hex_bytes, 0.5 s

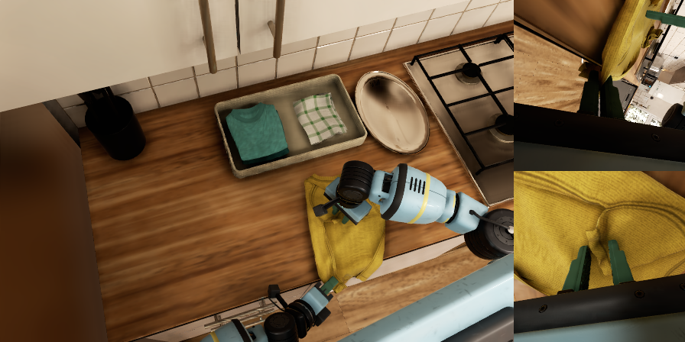R 231 1016 343, 4 100 -4, -66 6 75, 25. L 191 1022 165, 64 49 59, 35 -87 33, 5. Base. Camera 1944, 0 91 42, 100 -1 0

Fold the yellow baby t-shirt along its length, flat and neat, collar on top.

80084680C800800800E07800800800800800800FA8800800800
